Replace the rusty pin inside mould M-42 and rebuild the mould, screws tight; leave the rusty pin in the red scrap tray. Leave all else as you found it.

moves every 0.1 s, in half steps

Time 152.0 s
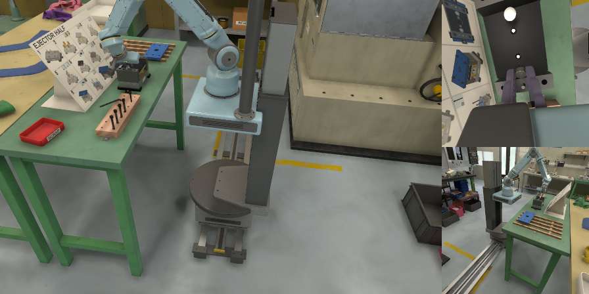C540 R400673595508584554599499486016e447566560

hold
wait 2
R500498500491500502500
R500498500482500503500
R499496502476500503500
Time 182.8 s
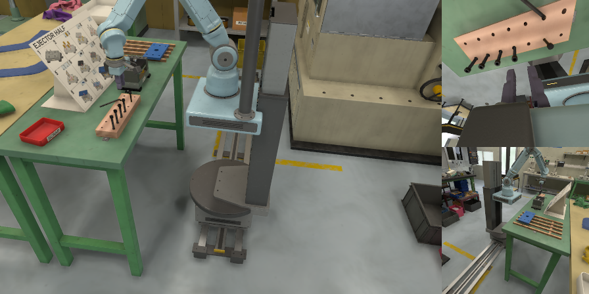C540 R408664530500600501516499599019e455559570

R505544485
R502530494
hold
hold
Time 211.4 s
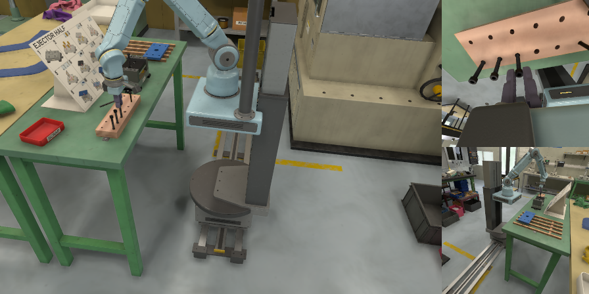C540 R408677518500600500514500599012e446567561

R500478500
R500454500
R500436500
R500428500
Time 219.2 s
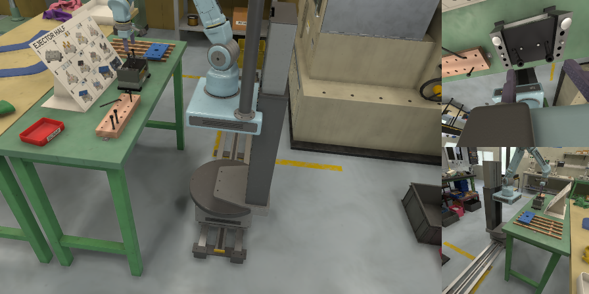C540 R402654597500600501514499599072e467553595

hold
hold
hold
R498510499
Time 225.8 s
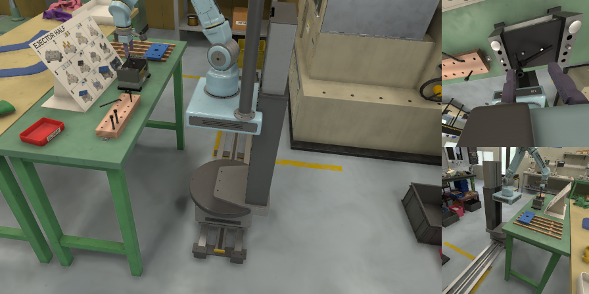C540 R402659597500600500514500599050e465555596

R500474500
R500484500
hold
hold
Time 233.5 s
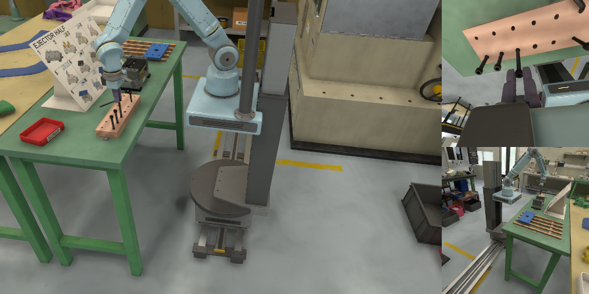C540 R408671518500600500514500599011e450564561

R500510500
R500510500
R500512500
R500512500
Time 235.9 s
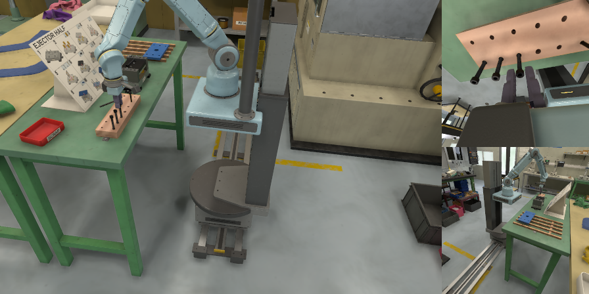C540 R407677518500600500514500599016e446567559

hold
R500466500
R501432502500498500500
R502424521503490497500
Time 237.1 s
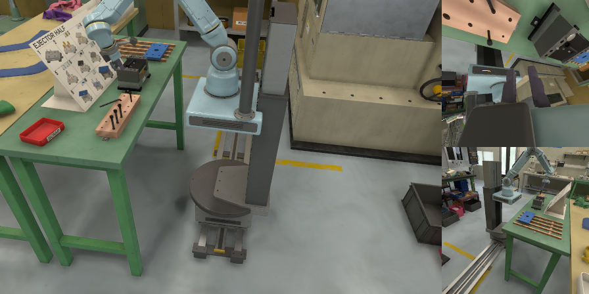C540 R405655560523591535440485578020e451561575

R488480616523442473500
R488480616523440473500
R489480614521440471500
R489486601521440471500e503498518
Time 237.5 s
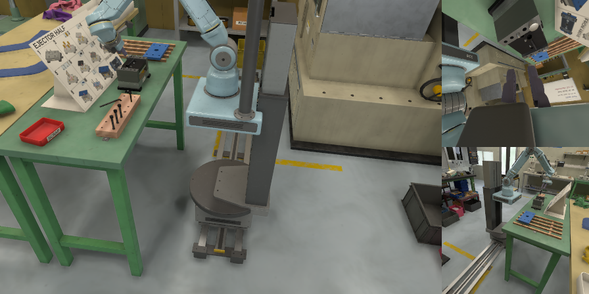C540 R403651582521580556413490547020e452560579

R489494586521444473500
R490526568516462482500
R493556550509480492500
R495566530
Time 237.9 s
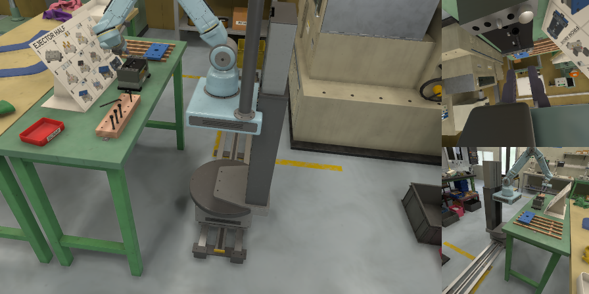C540 R401658598514571569402500519020e449563582

R499560510
R498536499
R499512498
R502500499
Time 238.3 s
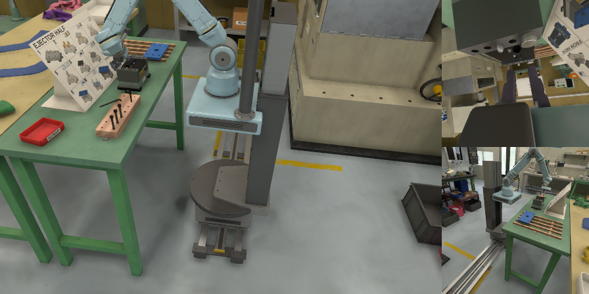C540 R401665598513571569402500519020e444566583

hold
R500500500
R499504502
R501510502
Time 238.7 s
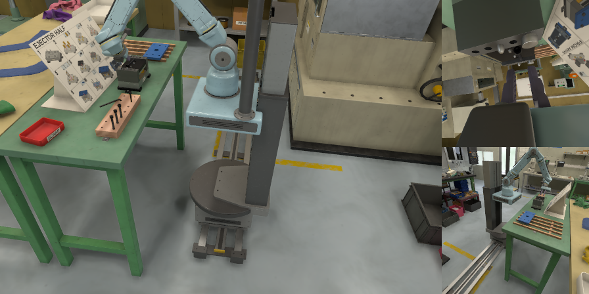C540 R401665599513571569402500519020e444566583

R501512502
R501510504
R501510504
R501512502
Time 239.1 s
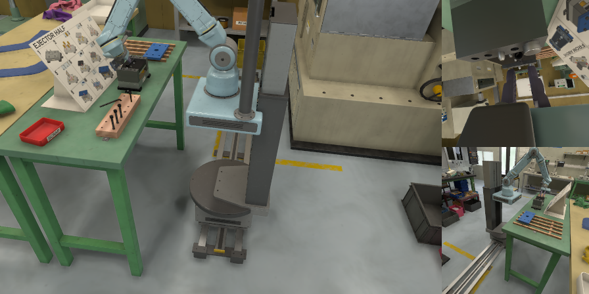C540 R401668599513571569402500519020e443567583

R499512502
R499510502
R501510502
R501510502
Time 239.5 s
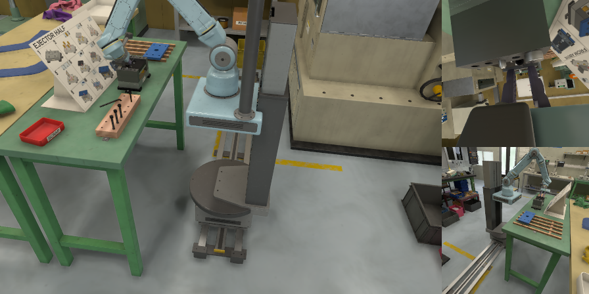C540 R401670600513571569402500519020e441569583

R501512502
R499512502
R500512500
R500510500
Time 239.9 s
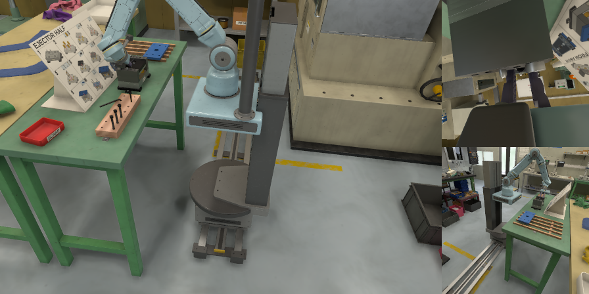C540 R401673600513571569402500519020e440570583

hold
R500502500
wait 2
R498500499
R496500501500500500480
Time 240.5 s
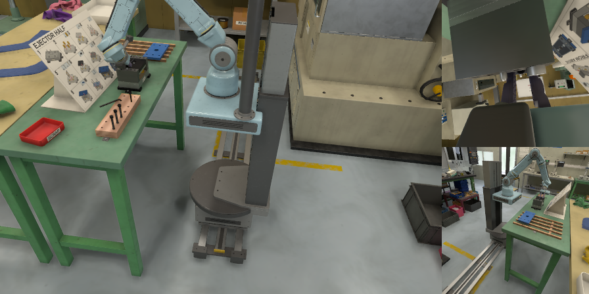C540 R401673600513571569402500519020e439571583

R496500501
hold
hold
hold
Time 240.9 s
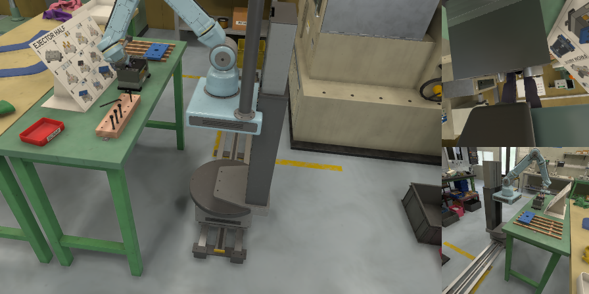C540 R401673600513571569402500519012e439571583

hold
hold
hold
R499484498
R497468495
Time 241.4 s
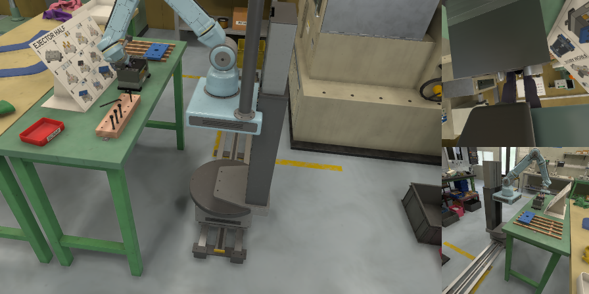C540 R401672600513571569402500519012e440570583

R498450491
R500440485499502502500e535470500
R504438472493510508500
R508444461486518519500
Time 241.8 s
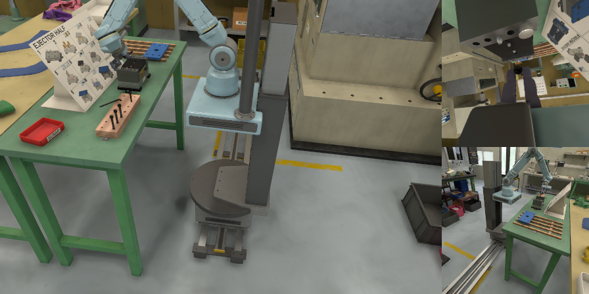C540 R401660596513573567402497522012e447564583

R509454442478528531500
R511460428471536541500
R513462422468540545500
R513462420468540545500
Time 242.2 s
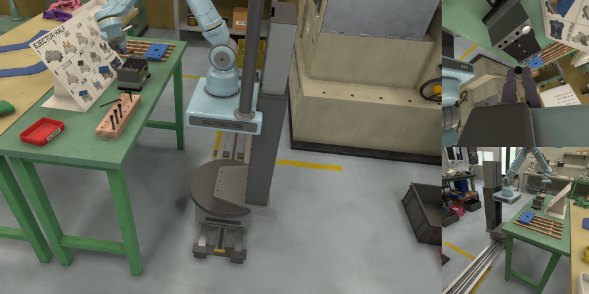C540 R403650582505587549415478548012e460556582

R512464418465540546500
R512470418465540546500
R511482420468540545500
R509494419468538545500
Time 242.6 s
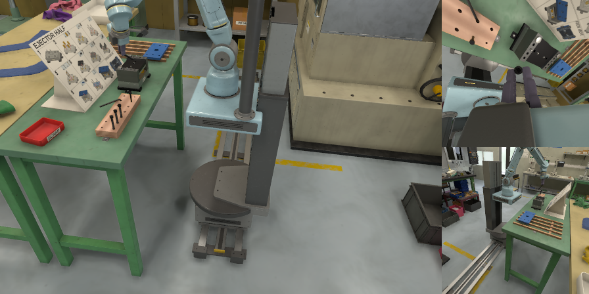C540 R405644564484595528444468577012e474549580

R507504427472534540500
R506510439476530532500
R504514445478526531500
R506514452479524527500
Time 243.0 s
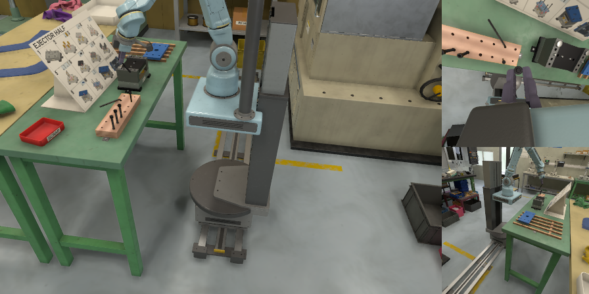C540 R407646549464592516472473592012e480548575

R505514456482522524500
R504514459482522524500
R504514459482520524500
R505512464483520522500
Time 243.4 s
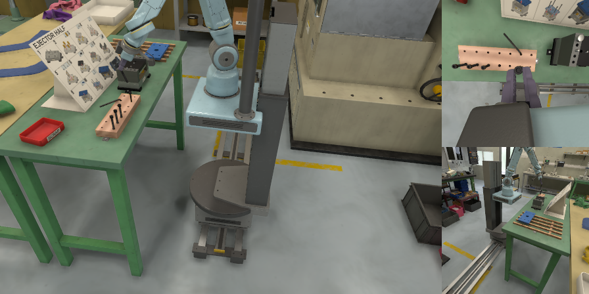C540 R408649540449586511491482598012e480548571

R503514470483520522500
R503512470483520522500
R503516470483520522500
R502536465486518519500
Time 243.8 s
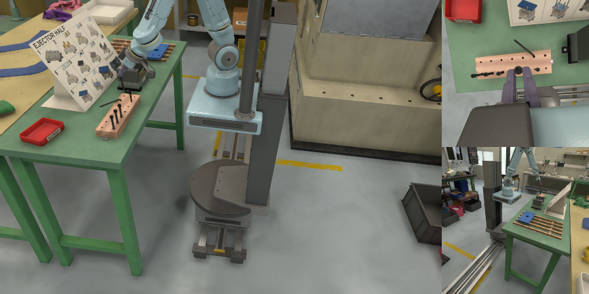C540 R409652533437578509508494600012e478549566

R505556464489514516500
R503562476
R501556490
R500534500
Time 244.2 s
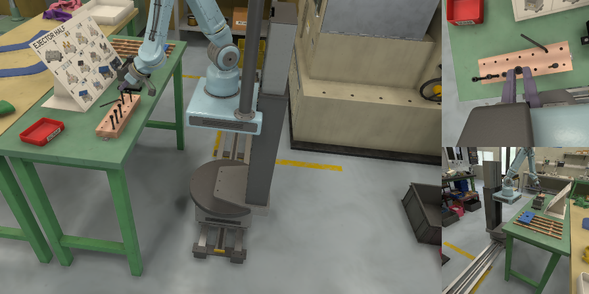C540 R409664528433573510514499599012e466556557

hold
hold
hold
hold
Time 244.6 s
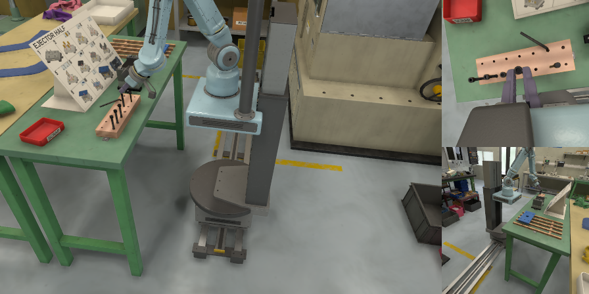C540 R409666528433574510514499599012e465556556

R500504500498500499500
R500510500495500496500
R500514500495498494500
R499512502495498494500
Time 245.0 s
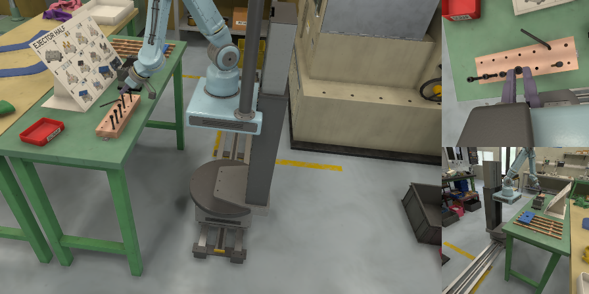C540 R409668528435576507513502599012e463557557

R502512501
R502510501
R500510500
R500512500498500499500
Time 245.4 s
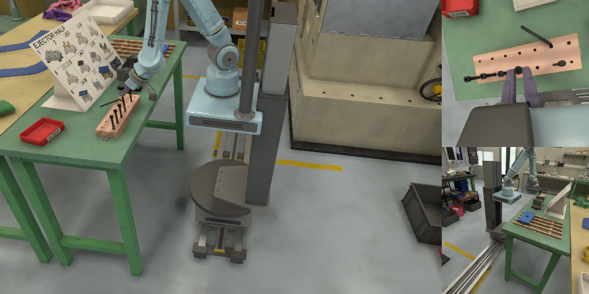C540 R409670528436576506513503599012e461558557

R500512500
R500512500
R500510500e495506488
R500512500e495506488
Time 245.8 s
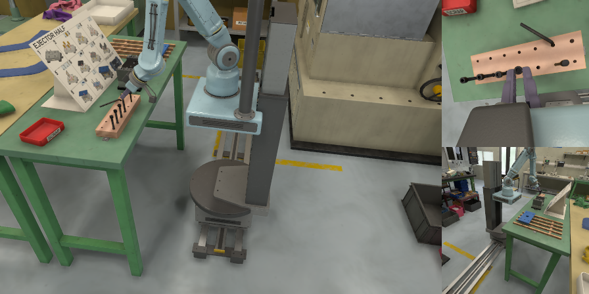C540 R409673528436576506513504599012e459559556

R500512500e492508493
R500512500
R500510500
R500510500
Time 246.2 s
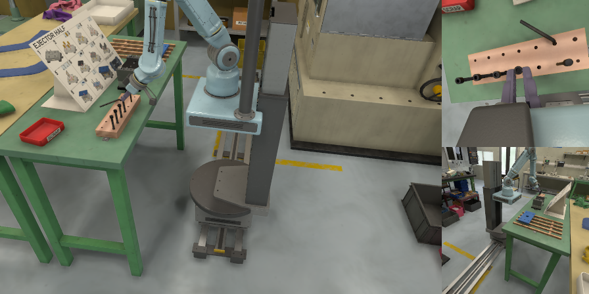C540 R409675528436576506513503599012e457561554

R500510500
R500508500
R500504500500500500510
R501500498500500500506
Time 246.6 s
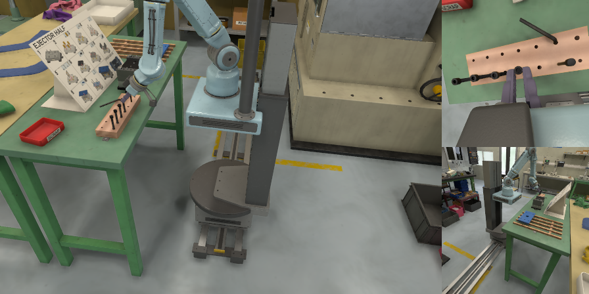C540 R409677528436576506513504599014e456562554

hold
R499500498
hold
hold
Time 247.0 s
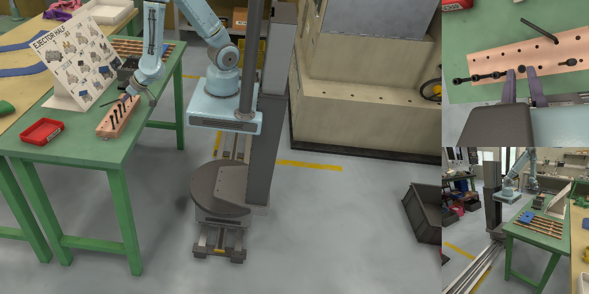C540 R409677528436576506513504599018e456562554

hold
hold
R517476499
R530454498502498499497
R525452499506488487500
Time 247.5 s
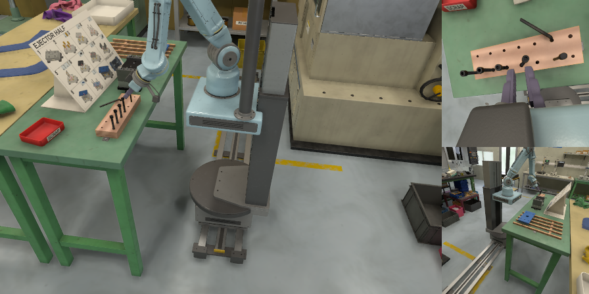C540 R413670528437577506511502599015e462558555

R511462499507476475500
R502466501507474475500
R500472500506478481500
R498476499505480483500
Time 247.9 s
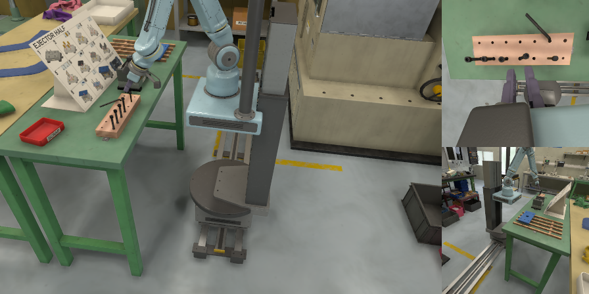C540 R414664527450587500493497600015e470552562

R498476501506480481500
R499476502506480481500e496496543
R499474502506480481500e488498548
R499474504506478481500e489500545
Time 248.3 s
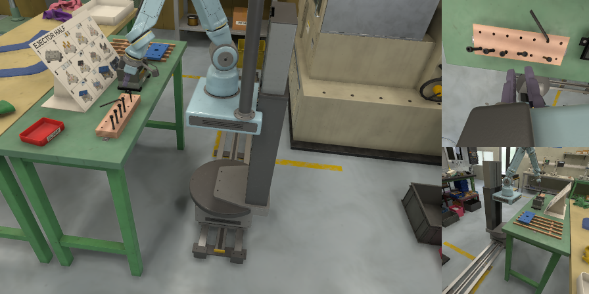C540 R414658528463593497478495597015e470551571

R499474502506476479500e489502538
R499472502508476479500e487504536
R499466502509474476500
R501460502509470471500
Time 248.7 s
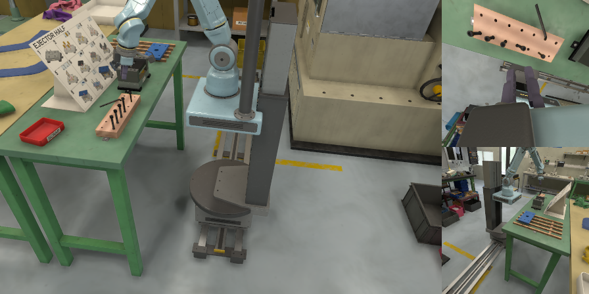C540 R413651528480598497460495591015e468552579

R501458502507466469500
R501456504509466469500
R499468504507474477500
R499486502503486489500
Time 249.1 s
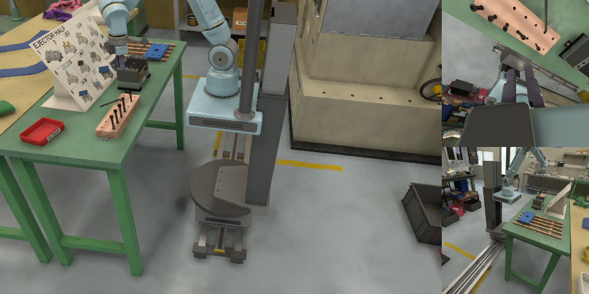C540 R413643529500600500441500581015e463554583

hold
hold
hold
R500500500 B500496500
B500489500
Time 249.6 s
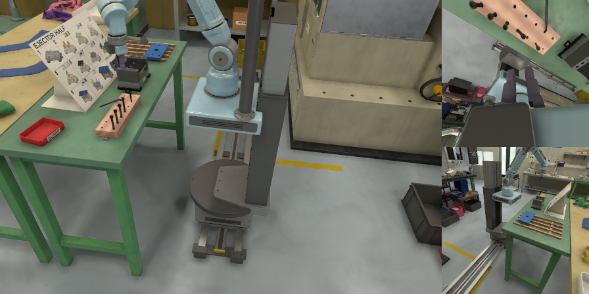C540 R414643529500600500440500580015e462555584

B500480500
B500472500
B501465500
B501459500
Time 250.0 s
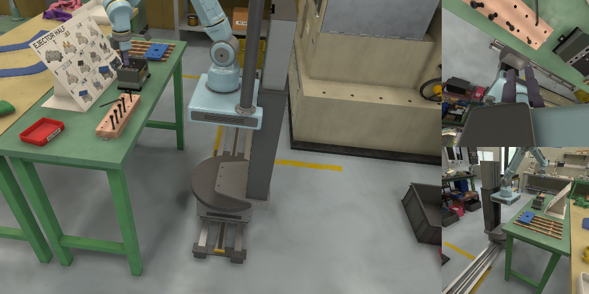C540 R415642541500600500440500580015e464555595

B500452500
B501447500
B501442500
B501438500
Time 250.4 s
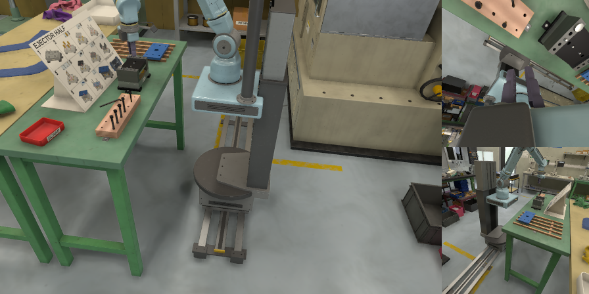C540 R418643563500600500440500580015e467555618

R502498501 B501435500
B501433500
B501432500
B501432500
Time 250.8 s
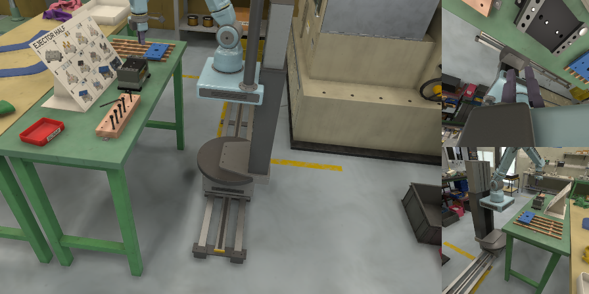C540 R422642592500600500440500580015e471555647

B502433500
B501434500
B500437500
B501441500
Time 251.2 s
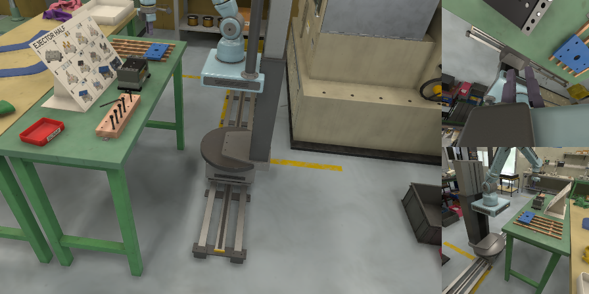C540 R426642621500600500440500580015e474555675

B502445500
B501451500
B500457500
B501463500
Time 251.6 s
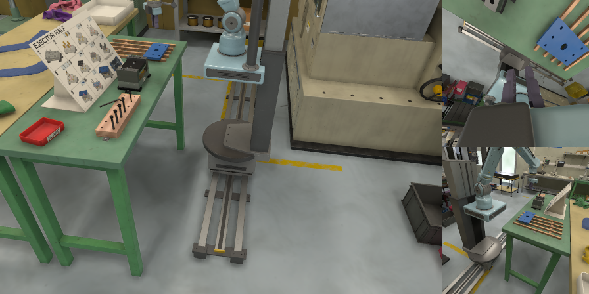C540 R429642643500600500440500580015e477555697

B501470500
B500478500
B500486500
B500494500
